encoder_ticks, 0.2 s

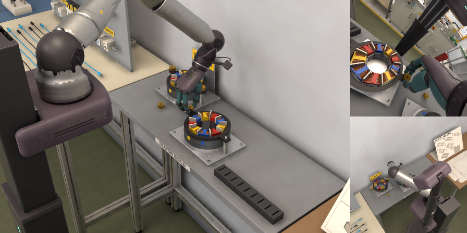R joints -28 76 -37 73 -143 -83 -19, 490 39 938, 0 0 -100, -100 -5 0, 18, tips 14 29 124, 24 62 126, 7 62 125, -10 40 61, -21 40 55. Torso joints 882. Base. Camera -268 -969 1806, 46 67 -58, 81 -58 -2
1729,2917,1622,2874,421,1107,1831,18,14,29,124,24,62,126,7,62,125,-10,40,61,-21,40,55,882,0,0,2048

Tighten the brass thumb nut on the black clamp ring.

1784,2907,1629,2893,543,1095,1984,3,17,41,121,23,55,124,6,58,124,-10,40,60,-21,40,54,882,0,0,2048
